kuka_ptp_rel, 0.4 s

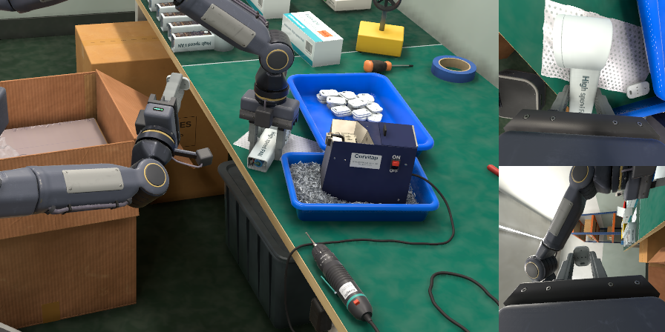R joints 0 107 60 56 32 54 -40, 460 309 212, -24 91 35, -9 34 -94, 30. L joints 21 65 -22 50 3 57 65, 573 492 20, 0 0 -100, 100 10 0, 44. Torso joints 517. Camera 1121 -878 903, -33 78 -53, 90 43 7

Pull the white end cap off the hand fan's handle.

R: GRIP(0.0)
L: PTP_REL {A1 0.15, A2 0.15, A3 0.11, A4 -0.21, A5 0.08, A6 0.15, A7 -0.10}
L: GRIP(64.3)
